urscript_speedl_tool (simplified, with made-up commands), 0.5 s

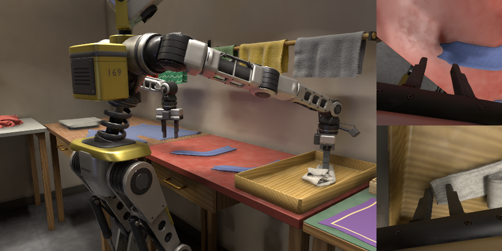R 494 351 1055, 0 100 1, -43 0 -90, 25. L -85 287 1323, 0 100 0, 94 0 -35, 45. Base. Camera 1130, 0 18 98, 100 2 0

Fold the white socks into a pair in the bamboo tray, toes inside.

right: speedl(in_tool([-0.001, 0.013, -0.001, 0.00, 0.00, 0.00]), a=5)
right: rq_move(226)
left: speedl(in_tool([0.000, 0.000, 0.000, 0.00, 0.00, 0.00]), a=5)
left: rq_move(150)
set_base([0.000, 0.000, 0.000])
